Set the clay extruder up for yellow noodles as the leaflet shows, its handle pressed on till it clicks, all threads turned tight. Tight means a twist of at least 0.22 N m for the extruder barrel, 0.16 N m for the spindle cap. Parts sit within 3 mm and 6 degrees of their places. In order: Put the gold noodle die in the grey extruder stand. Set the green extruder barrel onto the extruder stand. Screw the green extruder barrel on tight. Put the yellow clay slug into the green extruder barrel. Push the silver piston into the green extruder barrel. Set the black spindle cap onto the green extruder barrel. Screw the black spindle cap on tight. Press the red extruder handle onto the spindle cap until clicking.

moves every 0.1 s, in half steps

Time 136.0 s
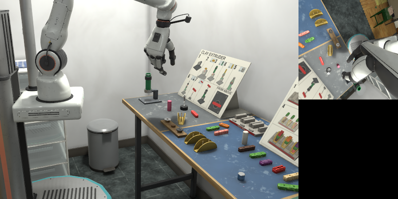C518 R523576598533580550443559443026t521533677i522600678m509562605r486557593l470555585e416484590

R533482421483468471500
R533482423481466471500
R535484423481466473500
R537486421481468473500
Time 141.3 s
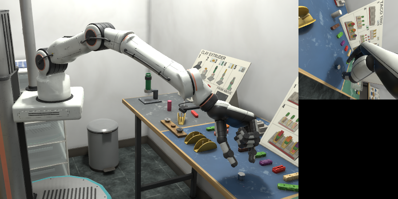C518 R576618461521581446593500537026t521533677i522600678m509562605r486557593l470555585e454535540

R498514498
R500530494
R500540494
R500540498
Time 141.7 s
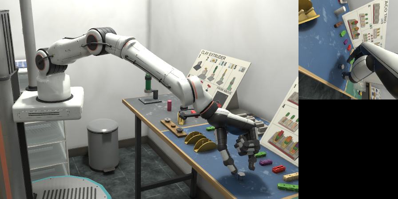C518 R576626460521581446593500537026t521533677i522600678m509562605r486557593l470555585e455539539

R498530500498500498500
R498520500
R498508502
R498502502
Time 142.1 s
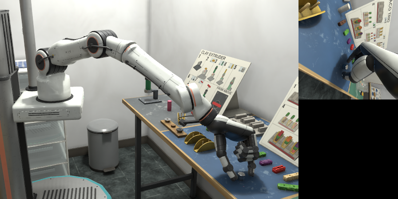C518 R577630460522581445593500537026t521533677i522600678m509562605r486557593l470555585e456542538

hold
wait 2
Rt500506500i499496500
hold
Rt500506500i499495500
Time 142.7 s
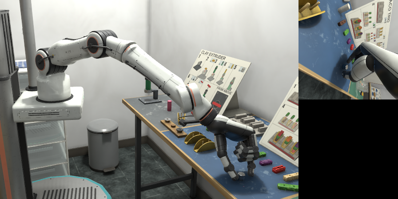C518 R577630459522581445593500537020t521538677i521597678m509562605r486557593l470555585e456542538

Rt500506500i500495500
Rt500505500i500495500
Rt500505500i500494500
Rt500505500i500494500
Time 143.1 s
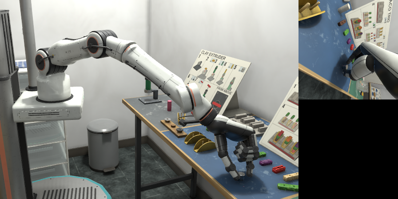C518 R577630459522581445593500537011t521544677i522591678m509562605r486557593l470555585e456542538

Rt500505500i500494500
Rt500506500i501494500
Rt500506500i501494500
Rt500503499i501497499
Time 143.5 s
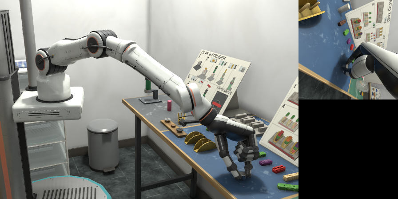C518 R577630459522581445593500537005t521548678i522587679m509562605r486557593l470555585e456542538

Rt501506498i501494498m500500498r500500498l500500498
Rt501510496i501490496m500499495r500500496l501500496
Ri501491497r500500496
R498494502t501511497i501490497m500500495r500500496l501501496
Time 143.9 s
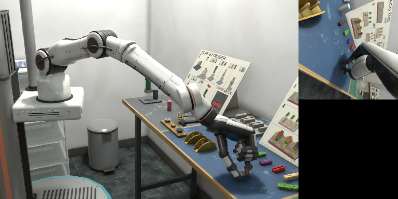C518 R577630460522581445593500537004t521549677i522586678m509561601r486557590l470556581e456542538

R498488502m500500495r500500496l501501496
R498480502r500501496
R498472502m500500496r500501496l500501497
R496464502m500500496r500501496l500501497
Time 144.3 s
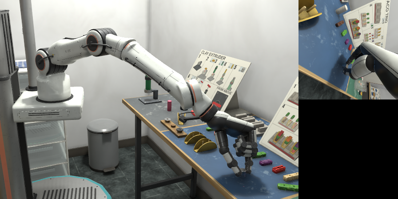C518 R577626460522581445593500537004t521549677i522586678m509562596r486558585l470557577e455540539

R496458500m500500496r499501496l500501497
R498464500m500500496r499501496l500501497
R498482502m500501496
Rr500502498l500501498
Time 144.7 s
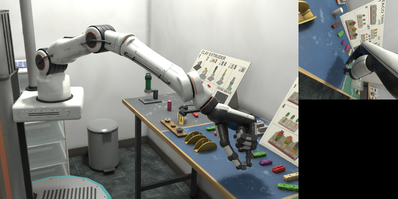C518 R576621460522581445593500537004t521549677i522586678m509563591r486558580l469558573e454537539

hold
Rm500501499r500502499
R498484502
R498464504
R497452522500496500500
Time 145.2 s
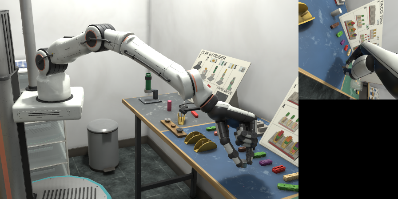C518 R577617460522581445593500537005t521549677i522586678m509564590r486560580l469559572e454535540

R494454552502488502500
R489458580502484504500
R483464593502482504500
R476468601502482504500
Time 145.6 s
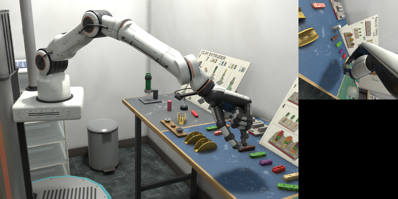C518 R575610472526581448589501545005t521549677i522586678m509564589r486560580l469559572e450522546

R472470603504482502500
R468472603504480502500
R464476601502482504500
R462478601502482504500
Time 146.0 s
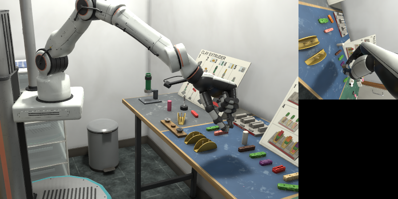C518 R570604495532582452582501558005t521549677i522586678m509564589r486560580l469559572e443507556

R460478601504482502500
R458480601504482502500
R458480599502484502500
R458482601502482502500
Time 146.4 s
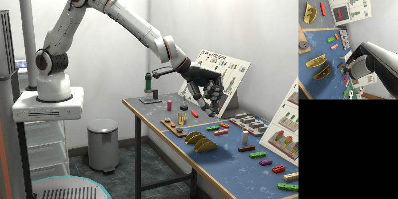C518 R561599519538582457573502569005t521549677i522586678m509564589r486560580l469559572e434496565

R458482601502482502500
R458482601502482502500
R458480599502482500500
R459482597502482500500
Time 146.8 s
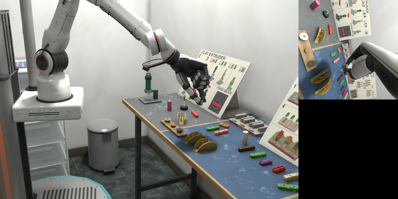C518 R552595542544582463563502578005t521549677i522586678m509564589r486560580l469559572e424489574

R458484599502482500500
R456486599502482502500
R454486598502482500500
R453486596502480500500
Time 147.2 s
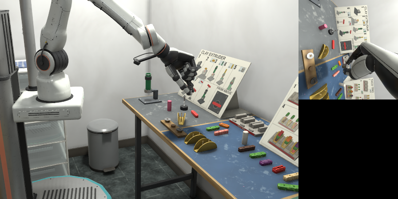C518 R543591563550581469552501586005t521549677i522586678m509564589r486560580l469559572e413484582

R451486594502480500500
R449488594502480500500
R449490594502480500500
R451490592502482500500
